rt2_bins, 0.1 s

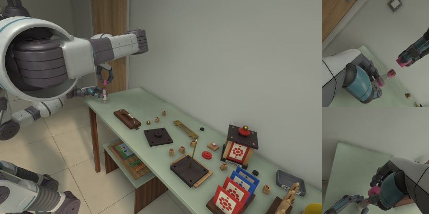R 651 179 175, 1 1 -100, 66 -75 -1, 17, tips 22 39 153, 34 76 155, 9 76 154. L 637 189 57, 16 -97 -17, -99 -17 1, 20, tips 21 -37 153, 33 -78 154, 9 -78 154. Base. Camera -213 -753 649, 78 41 -47, 51 -86 10

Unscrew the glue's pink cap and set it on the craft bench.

0 134 128 130 128 126 115 250 128 128 128 128 128 128 128 128 128 128 128 128 128 128 128 242 128 128 128 128 128 128 128 128 128 128 128 128
